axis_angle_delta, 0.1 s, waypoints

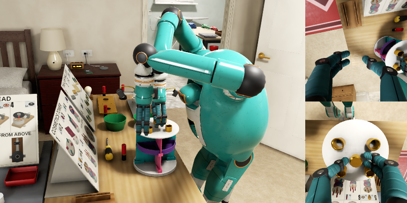R 345 163 1010, -1 1 -100, -6 100 1, 34, tips 0 -27 145, 12 25 146, -12 25 146. L 452 388 1101, 0 -1 -100, -23 -97 1, 29, tips 0 24 146, 12 -23 147, -12 -23 147. Base. Camera 627 1212 1524, -22 -90 -37, -97 23 3

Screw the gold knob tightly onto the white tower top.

right position: 0.2 0.0 0.0; rotation: 0.01 -0.02 1.00 40.5; gripper: 3.5; thumb: 0.0 0.0 0.0; index: 0.0 -0.1 0.0; middle: 0.0 -0.1 0.0
left position: 0.0 0.1 0.0; rotation: 0.76 -0.06 -0.64 0.5; thumb: 0.0 0.0 0.0; index: 0.0 0.0 0.0; middle: 0.0 0.0 0.0
